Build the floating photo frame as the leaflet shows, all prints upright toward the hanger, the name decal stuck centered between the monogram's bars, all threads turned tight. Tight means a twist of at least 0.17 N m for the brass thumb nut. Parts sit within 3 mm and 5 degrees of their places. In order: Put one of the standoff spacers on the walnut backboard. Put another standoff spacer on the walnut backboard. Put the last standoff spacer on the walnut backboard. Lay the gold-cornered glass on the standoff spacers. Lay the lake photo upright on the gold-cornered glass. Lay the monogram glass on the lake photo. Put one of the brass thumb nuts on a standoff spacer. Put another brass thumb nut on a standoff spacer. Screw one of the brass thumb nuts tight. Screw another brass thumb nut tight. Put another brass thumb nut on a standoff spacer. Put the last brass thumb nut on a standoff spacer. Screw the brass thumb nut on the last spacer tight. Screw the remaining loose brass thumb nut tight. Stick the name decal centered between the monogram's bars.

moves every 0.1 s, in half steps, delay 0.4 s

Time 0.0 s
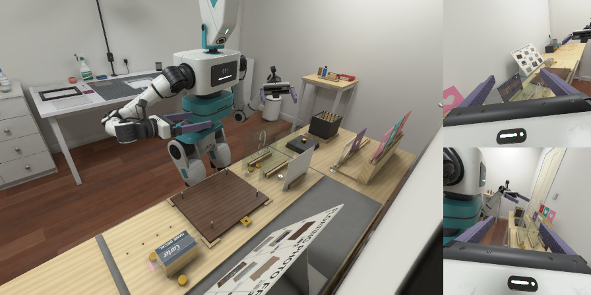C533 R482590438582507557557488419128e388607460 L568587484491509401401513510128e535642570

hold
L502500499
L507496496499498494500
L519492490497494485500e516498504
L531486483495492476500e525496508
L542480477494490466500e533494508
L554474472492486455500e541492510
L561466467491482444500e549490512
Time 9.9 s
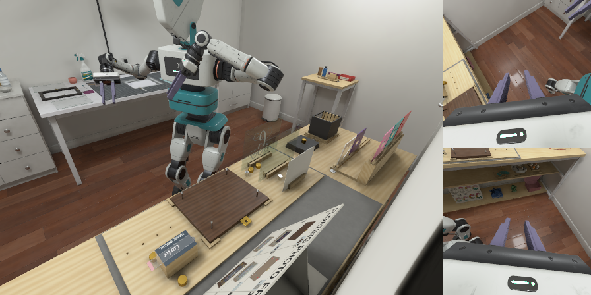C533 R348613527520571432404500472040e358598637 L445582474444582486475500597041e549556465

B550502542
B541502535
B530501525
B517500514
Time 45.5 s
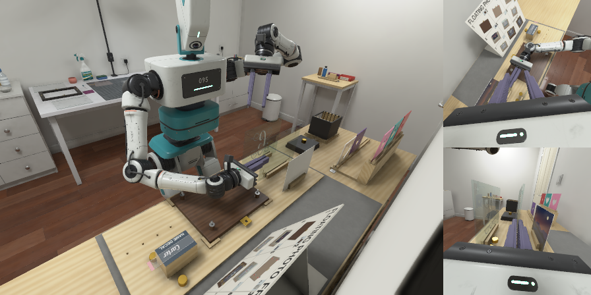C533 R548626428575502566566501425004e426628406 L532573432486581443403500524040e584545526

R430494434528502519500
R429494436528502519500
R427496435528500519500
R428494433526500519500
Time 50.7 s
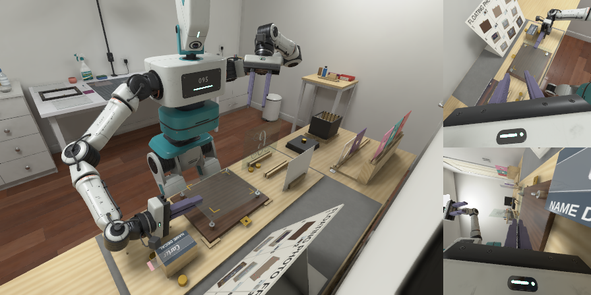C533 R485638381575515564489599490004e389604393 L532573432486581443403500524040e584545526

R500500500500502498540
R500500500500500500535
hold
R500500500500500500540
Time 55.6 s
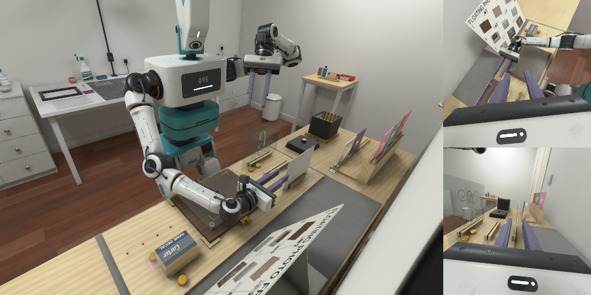C533 R560629406575500567567500425029e447619402 L532573432486581443403500524040e584545526

R533502526
R519500517
hold
hold
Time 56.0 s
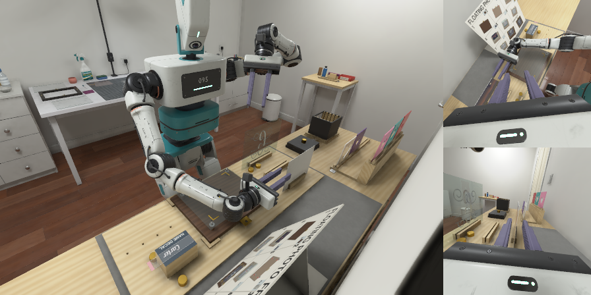C533 R564629409575500566566500425029e448619403 L532573432486581443403500524040e584545526

R500500498500502502471
hold
R500500500500500500500
hold
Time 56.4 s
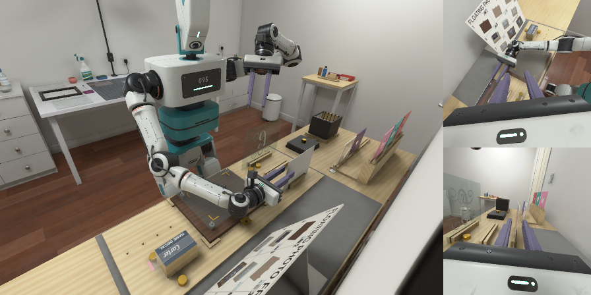C533 R567629412575500566566500425029e452619404 L532573432486581443403500524040e584545526

hold
hold
hold
hold
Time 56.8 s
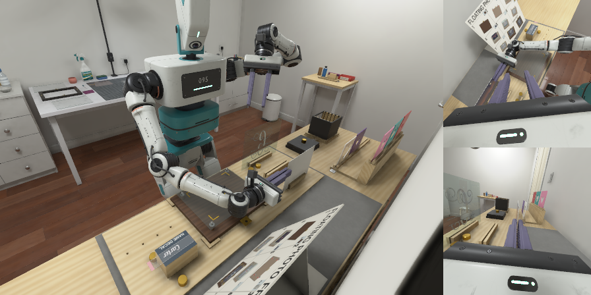C533 R567629412576500566566500424000e451619404 L532573432486581443403500524040e584545526

R500482500
R498464500
R489450495505500505500
R476444490512500511500
R457438481519502517500
R443442474523504524500
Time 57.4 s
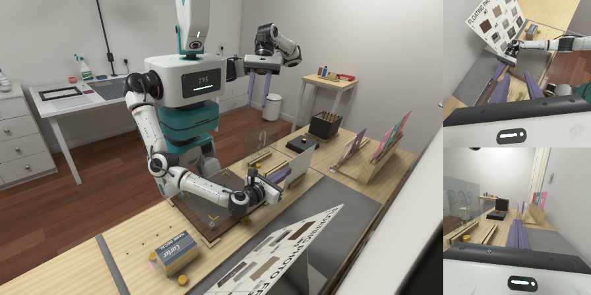C533 R567627412575500566566500425000e451619404 L532573432486581443403500524040e584545526

R433450470528502527500
R430460467532502528500
R424474465534504531500
R420486464533504535500
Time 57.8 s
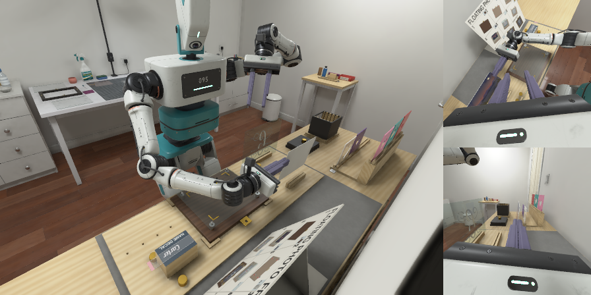C533 R560614409576502564564514424000e443618399 L532573432486581443403500524040e584545526

R418494464535502535500
R417500461537502536500
R417502461537504536500
R416502463535504535500
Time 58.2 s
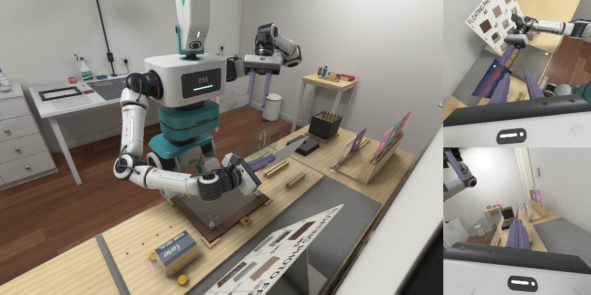C533 R544607401578506563554546429000e427615392 L532573432486581443403500524040e584545526

R418506464535502535500
R420512464533502533500
R425524468532502530500
R433536470528502529500
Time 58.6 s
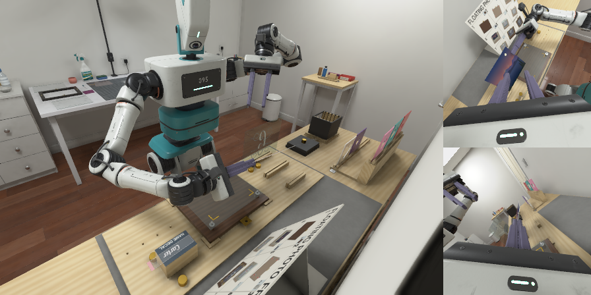C533 R526607393577510562535576445000e411609389 L532573432486581443403500524040e584545526

R441548473524502526500
R444560476523502524500
R448572477522502522500
R453574481520502519500
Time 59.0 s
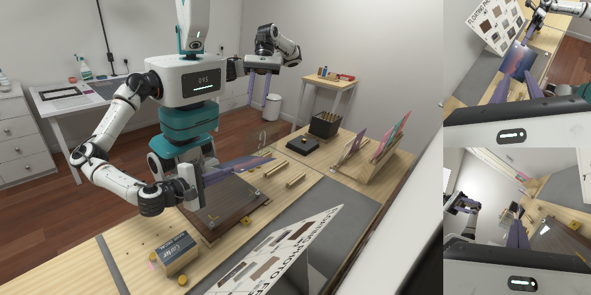C533 R509611385576514564512593465000e399603388 L532573432486581443403500524040e584545526

R464562485515502516500
R476544490509500513500
R487524495504500507500
R497506497501500502500
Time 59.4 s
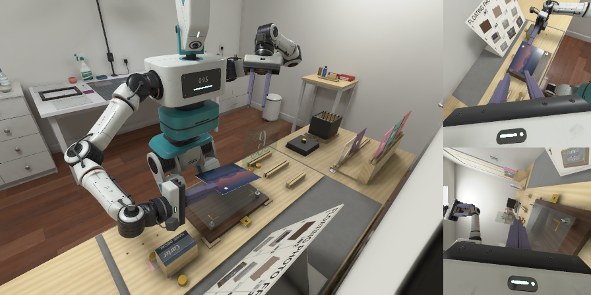C533 R496625379575516565494598482000e394602389 L532573432486581443403500524040e584545526

R500500500
hold
R500502500
R495510497
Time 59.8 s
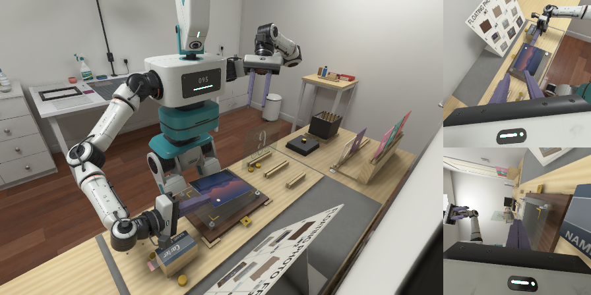C533 R492633377574517565487598489000e395604390 L532573432486581443403500524040e584545526

R489518493
R489522493
R493520496
R496512499
hold
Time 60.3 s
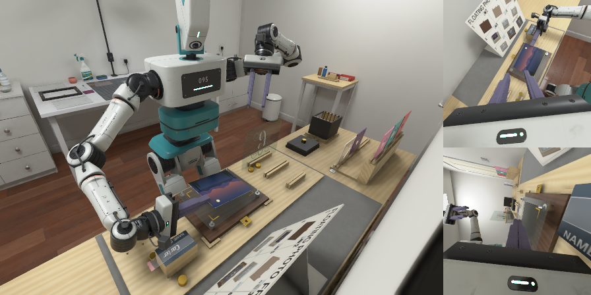C533 R491634377574518565487598488000e395604390 L532573432486581443403500524040e584545526

R500502500
hold
hold
hold
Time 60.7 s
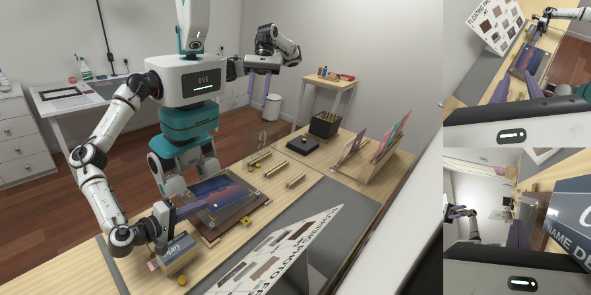C533 R490637376574517565487598489000e397605390 L532573432486581443403500524040e584545526

R500500500500500500530
hold
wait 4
R500500500494500507500
R504502501483500521500
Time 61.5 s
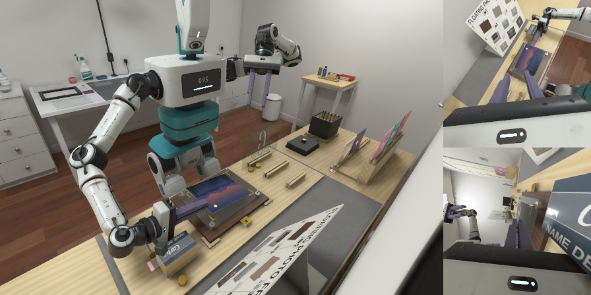C533 R490638376574517565487599489015e397605390 L532573432486581443403500524040e584545526

R505504505469500536500
R507508506458500547500
R504510507454500553500
R503510505455500551500
